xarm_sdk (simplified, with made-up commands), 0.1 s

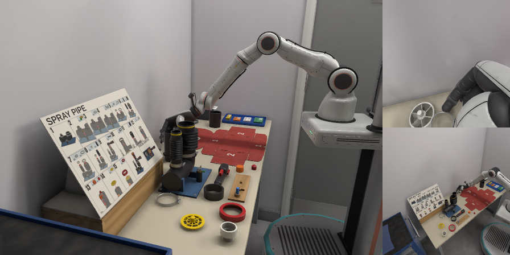R 845 11 49, 24 73 -64, 87 -45 -19, 24, tips 21 34 177, 22 95 178, 10 63 92, -15 60 82, -31 59 74. Base. Camera 563 1388 586, 11 -94 -32, -99 -12 1
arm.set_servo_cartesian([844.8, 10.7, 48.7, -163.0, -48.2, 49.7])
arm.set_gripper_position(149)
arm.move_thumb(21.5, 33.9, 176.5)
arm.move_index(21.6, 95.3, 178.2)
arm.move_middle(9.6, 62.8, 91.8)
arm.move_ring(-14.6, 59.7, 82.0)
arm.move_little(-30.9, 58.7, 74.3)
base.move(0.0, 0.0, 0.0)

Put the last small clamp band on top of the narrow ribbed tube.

arm.set_servo_cartesian([834.4, 8.2, 53.2, -147.9, -47.4, 30.4])
arm.set_gripper_position(57)
arm.move_thumb(22.5, 43.9, 174.5)
arm.move_index(22.6, 85.3, 176.2)
arm.move_middle(9.6, 63.8, 89.8)
arm.move_ring(-14.6, 60.5, 80.2)
arm.move_little(-30.9, 58.7, 72.3)
base.move(0.1, -0.1, 0.0)
